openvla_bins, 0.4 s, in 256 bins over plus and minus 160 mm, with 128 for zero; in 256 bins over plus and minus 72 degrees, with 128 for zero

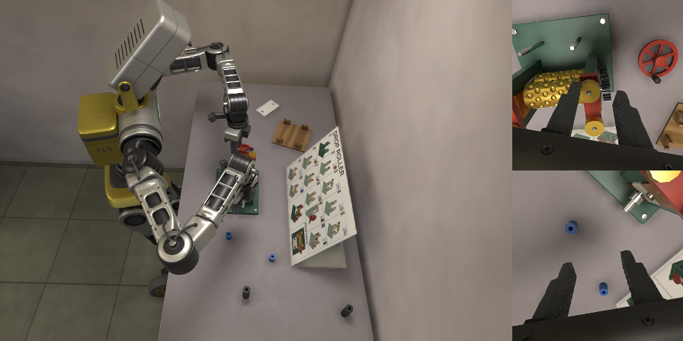R -49 111 1145, -4 60 80, 60 -63 50, 50. L -70 -87 1268, -6 59 80, 34 -75 57, 36. Base. Camera 1166, 6 -59 -80

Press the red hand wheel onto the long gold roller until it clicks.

122 63 150 126 131 118 116 106 71 159 129 122 121 83 128 128 128
